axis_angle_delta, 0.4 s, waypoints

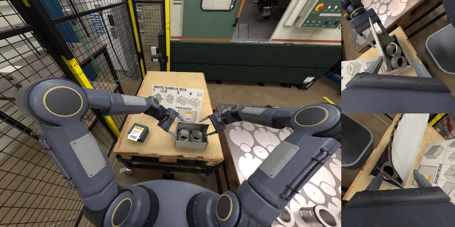R 496 -178 331, 6 62 -78, 79 45 42, 85. L 425 -8 418, 6 -62 -78, -78 46 -42, 85. Base. Head 5 48. Camera 51 6 952, 66 6 -75, 9 -100 0

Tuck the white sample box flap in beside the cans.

right position: 0.0 0.0 0.0; gripper: 8.5
left position: -3.5 0.0 -4.0; rotation: -0.08 0.40 -0.91 0.3; gripper: 8.5
base: 0.0 0.0 0.0
